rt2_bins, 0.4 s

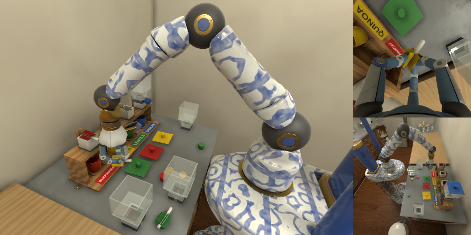R 554 81 126, 0 -3 -100, -42 91 -2, 10, tips 0 -17 144, 6 9 140, -5 9 140. Base. Camera 211 476 609, 27 -82 -51, -93 -35 7

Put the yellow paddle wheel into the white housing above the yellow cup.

0 166 84 180 117 124 73 232 128 128 128 128 128 128 128 128 128 128 128 128
